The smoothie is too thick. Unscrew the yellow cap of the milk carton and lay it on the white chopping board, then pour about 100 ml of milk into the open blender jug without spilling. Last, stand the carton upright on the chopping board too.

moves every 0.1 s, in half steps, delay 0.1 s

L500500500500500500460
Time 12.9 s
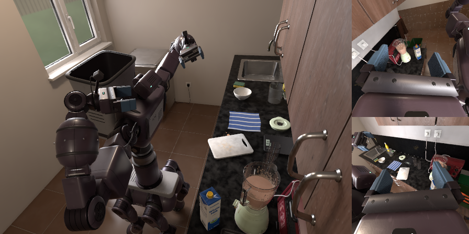C536 R451594414594513532533498406094e415650339 L509603508506512401409541499094e490630632

R503506497498498501500 L505498502494498502460
R508514493499496503500 L514494503488496502460
R517526488498492505500 L527490503476496504500
R523538481496490506500 L539488503467496508500
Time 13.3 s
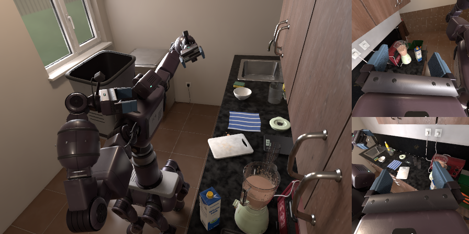C536 R453597413593515535535498407094e418654339 L511602509507503400408539494085e490631633

R526542478496488506500 L546488505462496512467
R521536482498490505500 L539492503468496512500
R514526486497492503500 L529498498477498508500
R509520490497494503500 L522502496485500505500
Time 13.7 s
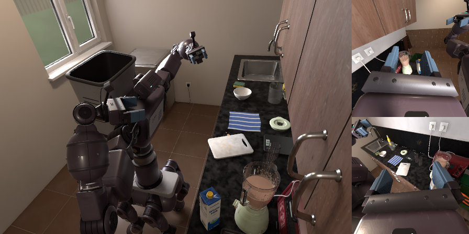C536 R457604409589519541542496409094e423665339 L519601509510482402406530485052e493636633

R511520490497494503500 L521502494488502507500
R511520490499494503500 L524502496488502507500
R511520490499494503500 L523502494486504507500
R511518490499496503500 L521502494486504507500
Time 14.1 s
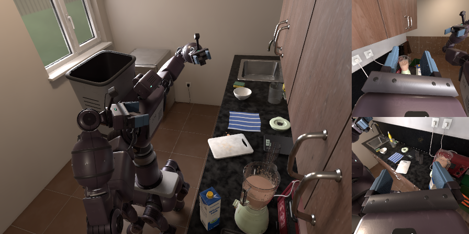C536 R459608407587521544546496411094e426671339 L523601507509473404404524485052e501643631

R512520491499496503500 L521504493488502507500
R513524489499494503500 L525506487487504505500
R517534483497490503500 L530512470487510505500
R525542476497488503500 L538518457487514505500
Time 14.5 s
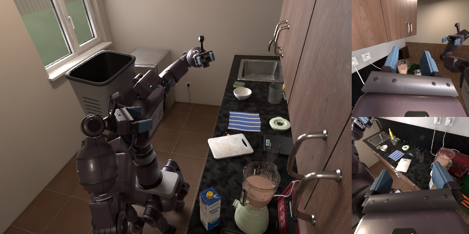C536 R462613405585524548550496414094e429678341 L528602504506464407403519487052e513653626

R529548475499486504500 L539524448489514504500
R532558470499484504500 L534530430494516494500
R536570466501480502500 L532536406501518480500
R543582459503480501500 L528544382509518467500e588512396
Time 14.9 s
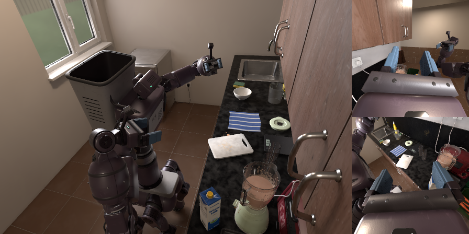C536 R469625399578526557560496420094e435697347 L535608490493460409403523498052e531664609

R545586458504480501500 L517546375514514457500e578486398
R540584462504482499500e485604565 L498544377515514448500e568470399
R538584463507484495500e469596567 L490548378518516443500
R537586461509488495500e473588573 L482554379521518439500
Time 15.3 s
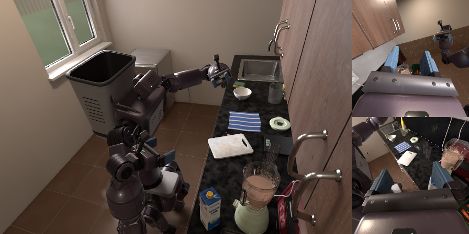C536 R478643391570523568570498429094e434719361 L536617464471475408417554512052e546660588

R536590464510490492500e464578570 L477558383522520437500
R535590468510492492500e459570568 L470562387523522434500
R531592468510494492500 L464566390524526430500
R530592470512498491500 L463570397523530428500
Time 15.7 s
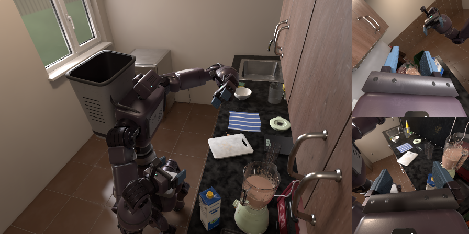C536 R486664383566513574575499434094e428734376 L528632437450512414459584536052e554649564

R528594473511502490500 L464574407524532430500
R525594476511506490500 L465576419524534432500e497440386
R523596475510510492500 L465574427524536432500
R520598478510514492500 L471576436524538432500
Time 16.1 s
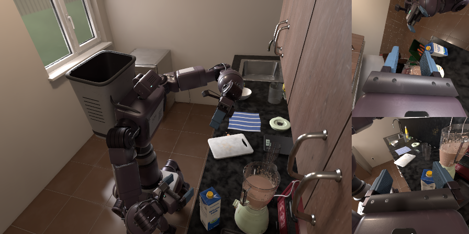C536 R490681379569503572573500431094e425744393 L522645422445546430506585552052e554638540

R517602481508516493500e487536583 L473578444527540433500
R515602484505518496500e487530583 L480574450528542435500
R514602484503522497500e485524578 L483570457528544437500
R510602486502524499500e482518574 L490566465531544438500
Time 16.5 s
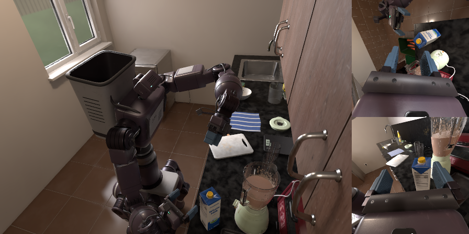C536 R494702375577497563563500423094e422750410 L517661411458580457558560555052e548630518

R510604488501524502500e483516572 L496566472533544439500
R512602491497522503500 L504562475533544444500
R512602493497520503500e464506547 L503564478532542448500
R512590498497516503500e463502533 L503562484529534458500
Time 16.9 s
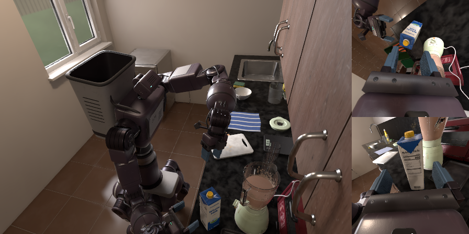C536 R496724373586498550550500414094e418753423 L517675406486598487590518540052e537624499

R511576502499510503500 L502560487523526470500
R512554504499506503500 L502548493515516482500
R510536505e489500504 L502538499
R505516502e485498495 L500520500501502497500
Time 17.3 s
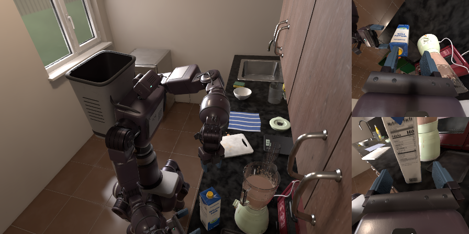C536 R498736374589500546546500411094e414753427 L518685404500600500596500529052e532626490

hold
R500500500
hold
hold
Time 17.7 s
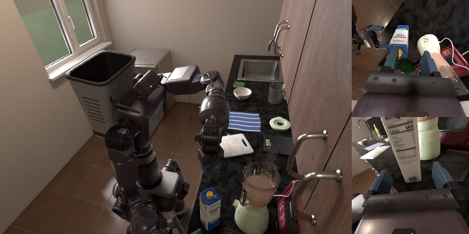C536 R498737374589500546546500411094e413753426 L518686404500600500596500529052e532626490

R505500502
R512498509
R525496516500502500500
R536496523e510502509
R546496526500502500500e500500500
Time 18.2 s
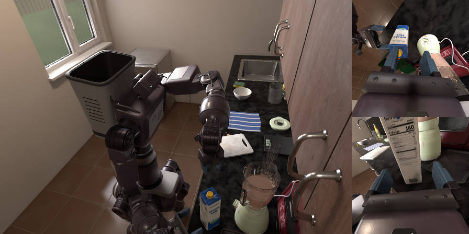C536 R502736376589500545545500411094e415753428 L518686404500600500596500529052e532626490

R547498525500502500500e504500499
R547498525
R546500526
R542500521
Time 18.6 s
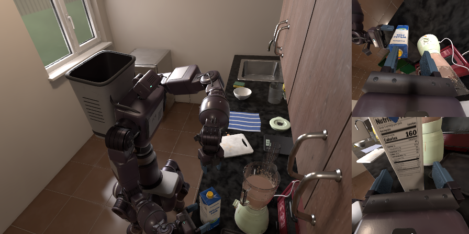C536 R511736382590500545545500410094e418753428 L518686404500600500596500529052e532626490

R536500517
R526500512
R518500508
hold
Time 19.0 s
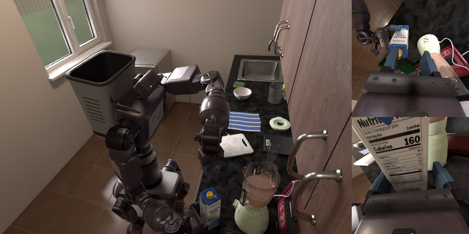C536 R518736385590500544544500410094e421753429 L518686404500600500596500529052e532626490

R503500501
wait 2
R500500500500500500460
R500500500500500500460
R500500500500500500460
hold
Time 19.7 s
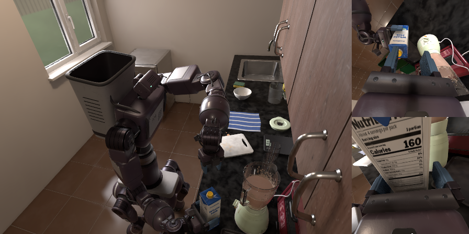C536 R519736385590500544544500410094e421753429 L518686404500600500596500529052e532626490

R500500500500500500460
R500500500500500500460
R500500500500500500490
R500500500500500500490
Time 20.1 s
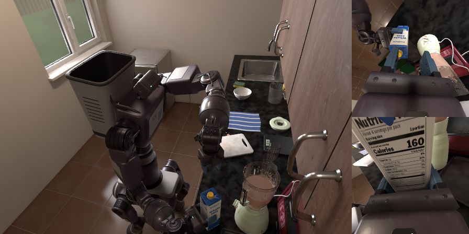C536 R519736386590500545545500410067e421753429 L518686404500600500596500529052e532626490

R500500500500500500490
hold
hold
hold
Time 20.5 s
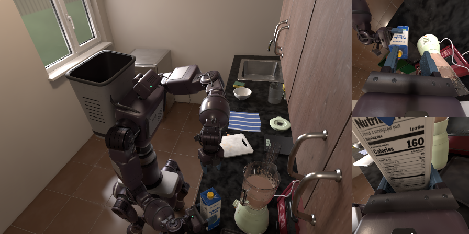C536 R519736386590500545545500410067e421753429 L518686404500600500596500529052e532626490

hold
hold
R500496500 L500500500500504500500
R501490502 L498500501500508500500
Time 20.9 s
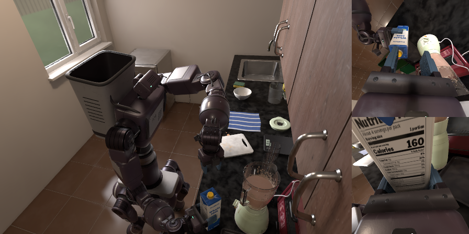C536 R519736386590500545545500410067e421753429 L518686404500600500596500529052e532626490

R502480512 L496500501500516500500
R503474526 L496500501500522500500
R504476545e483500517 L496504501500528500500
R507480561e471500519 L496510501500528500500
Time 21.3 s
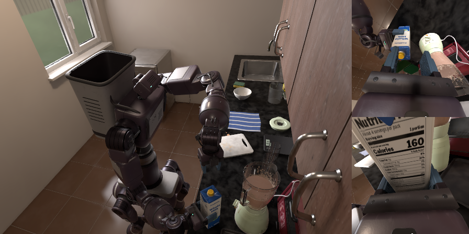C536 R519732389590500544544500410067e420753431 L517686404500600500599500517052e533627490

R507486566e460500514 L494522500500522500500
R506490564e466498517 L496532501500514500500
R502494548e479500518 L498540501
R503494531 L500542500
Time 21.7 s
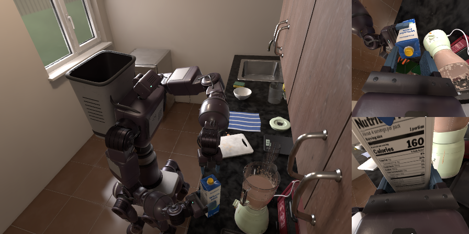C536 R521730402590500544544500410067e414753434 L516691405500600500600500503052e533631489

R501498515 L500540500500500500500e500516494
L500534500
L500522500
L498516501
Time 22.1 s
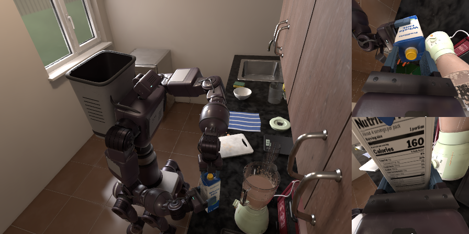C536 R521730405590500544544500410067e413753436 L516698405500600500600500502052e533634489

hold
L500502500
hold
hold
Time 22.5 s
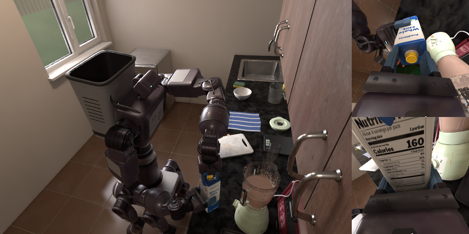C536 R521730405590500544544500410067e413753436 L516700404500600500600500502052e533634489

L502500499500500500460
L503498497500500500460
L503498497500500500460
L501498497500500500460
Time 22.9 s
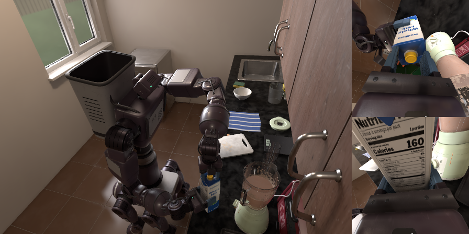C536 R521730405590500544544500410067e413753436 L517699404500600500600500502038e533634488

L500500500500500500470
hold
hold
hold
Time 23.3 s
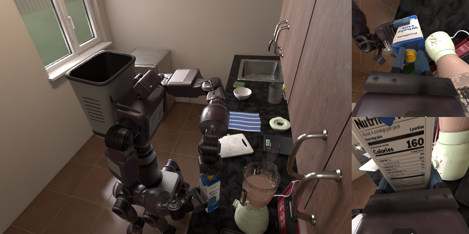C536 R521730405590500544544500410067e413753436 L517699404500600500600500502026e533634488

hold
L500500500500478500500
L500500500500454500500
L500500500500422500500
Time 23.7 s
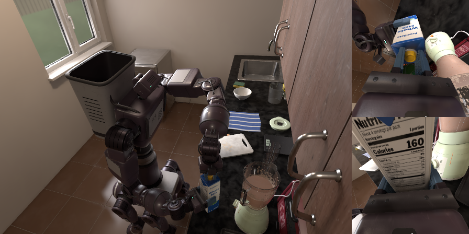C536 R521730405589500545545500411067e414753435 L517699404500600500599500511026e533634488

L500500500500402500500
L498498501500392500500e500498500
L498500501498392501500
L500500500499394503500
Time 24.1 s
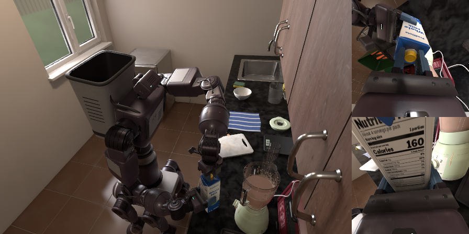C536 R521730405589500545545500411067e413753436 L517699404501600500570499571026e533633488

L500500500499394503500e501502502
L498500501499392503500
L500502500499390503500
L500502500499390503500e504506501
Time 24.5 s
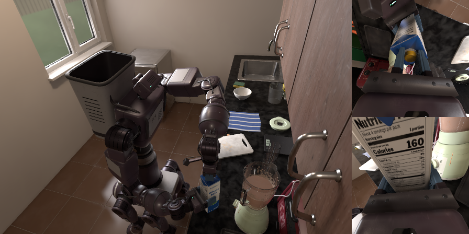C536 R521730405590501545545499410067e413753435 L517699404500600500502500600026e532632488

L500500500498392501500e507514502
L500500500498394501500
L500498500498394501500
R498498501 L498502501498394501500e503504501
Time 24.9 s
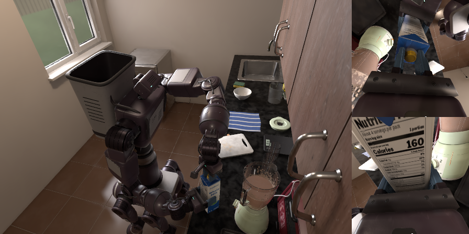C536 R521730405590501545545499410067e413753435 L517699404500600501432499574026e532632488

L500502500498394501500
L503502501498394501500
R500496500504502499500 L500500500498394501500e503502501
L498502501500394500500e505510502
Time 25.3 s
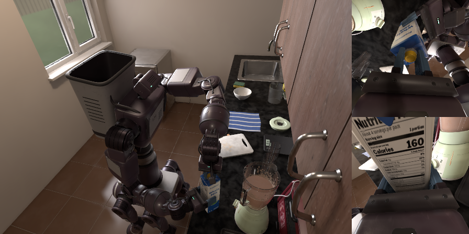C536 R521730405590501545545499410067e413753436 L517699404500600500400500508026e532632488

R500498500 L500504500500392500500
L500502500500392500500e498494501
L498500501500392500500e503504501
L499502503498392501500
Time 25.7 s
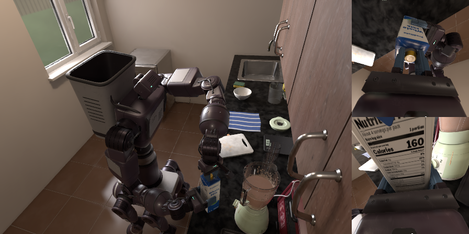C536 R521730405590500544544499410067e413753436 L517699404500600501422500437026e532632488

L501504502498394501500
L498504501500394500500e500504500
L496502499500394500500
L500504500499394503500e502506499
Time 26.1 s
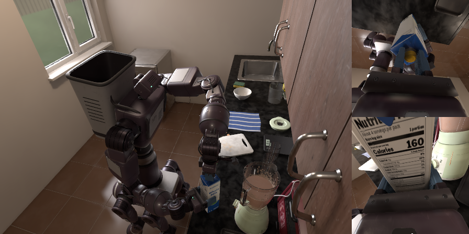C536 R521730405590500544544499410067e413753436 L517699404500600500487500401026e532632488

L500504500499394503500
L500504500501394502500e500500500
L498504501500396500500e500502500
L498504501500400500500
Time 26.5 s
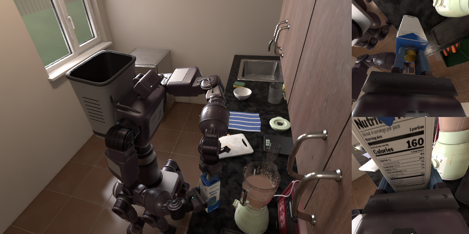C536 R521730405590500544544500410067e413753436 L517699404500600500558500418026e532632488

L498498501500432500500
L498492501500470500500
L498486501
L501482502
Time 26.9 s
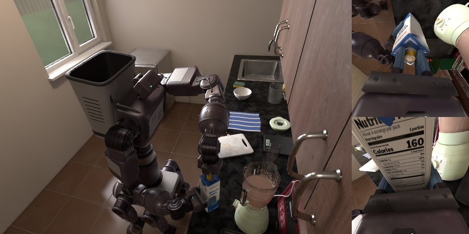C536 R521729405590499544544500410067e413753436 L517698404500600500585500447026e532630488

L500486500
hold
hold
R500500500500498500500
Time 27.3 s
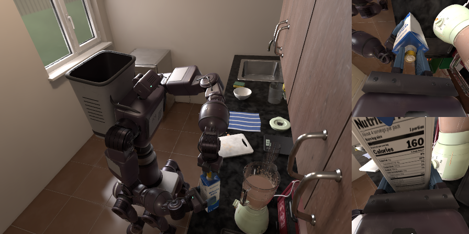C536 R521730405590500544544500410067e413753436 L517696404500600500585500447026e531629488

hold
hold
L501492504
L502482510
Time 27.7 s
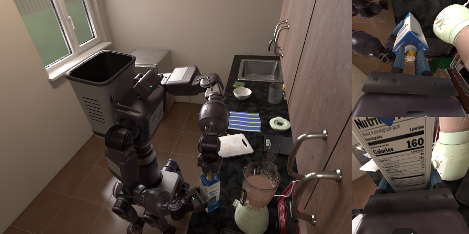C536 R521730405589500545545500411067e414753436 L517696404500600500585500447026e532629488

L507474525496502499500
L512476545492504496500
L523484570488508491500
L531496591485512488500e550474599
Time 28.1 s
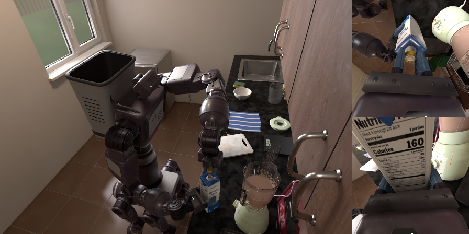C536 R521730405589500545545500411067e414753436 L519691410502600496584496446026e536623498

L534510607482514485500
L538522616480514486500
L536532617484516486500
L533542616491516488500
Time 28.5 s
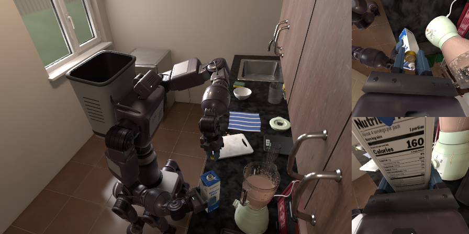C536 R521730405589500545545500411067e414753436 L526694432511598482577480439026e546620523

L534556611500514489500
L533564609505514492500e518516585
L530568608509516495500e513520578
L530568608511516494500e511522579
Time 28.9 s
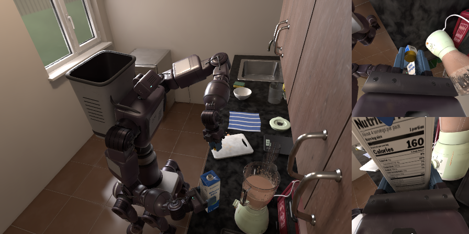C536 R521730405589500545545500411067e414753436 L533705455516597480568475431026e550623541

L531572610511514494500e509528578
L531572610511514494500e506530575
L530570608511514496500e502528576
L530570608511514496500e498530577
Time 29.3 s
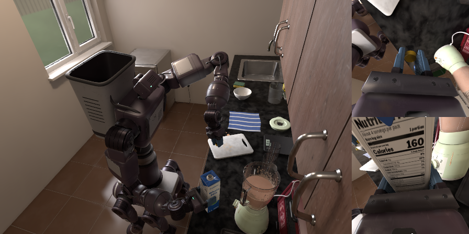C536 R521730405589500545545500411067e413753436 L539720477518597485559477423026e552629557

L530570608511514496500e495528574
L527572605512514498500e493530570
L525574593511512502500e494532553
L520576578512510509500e497532533
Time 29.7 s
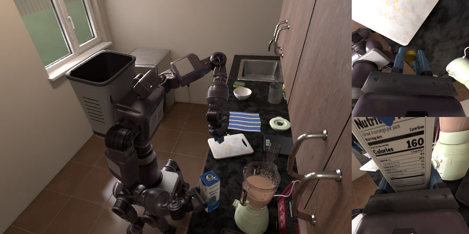C536 R521730405589500545545500411067e413753436 L545734498518598491551483416026e550635571

L513580559510506516500e503536514
L507578542509502520500e508538497
L503568526509500518500
L502556516507500512500
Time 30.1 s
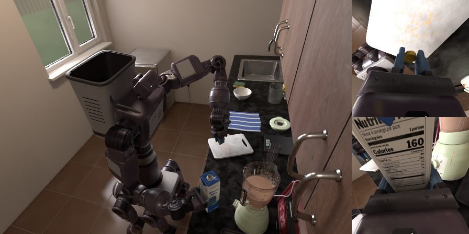C536 R521730405589500545545500411067e414753436 L548750510506600497549494413026e551643572

L501542508503500508500
L501532502
L500520500
L500510500
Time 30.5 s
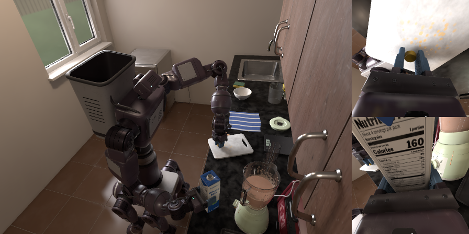C536 R521730405589500545545500411067e414753436 L548759511502600499549498413026e552648571

hold
L500506500
hold
hold
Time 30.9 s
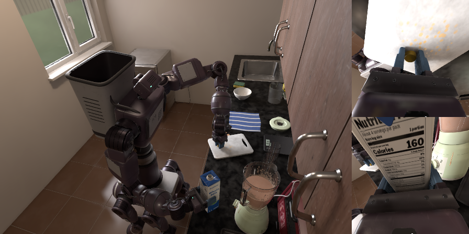C536 R521730405589500545545500411067e414753436 L548759511501600499549499413026e552648571

R502488499 L500502500500500500534
R502476499500496500500 L500500500
R506452498500488500500
R508432497500482500500 L500498500
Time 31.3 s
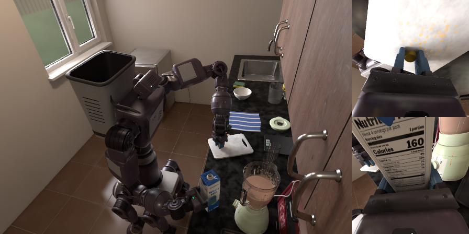C536 R521725405588500548548501412067e415753432 L548759511501600499549499413034e552648571

R511410496500476500500e546494420 L500488500e499486498
R513400495502470499500e560488408 L499476503
R514394493503466501500e572480400 L501460508499500498500
R516398490503464503500e576472398 L500448519501500497500
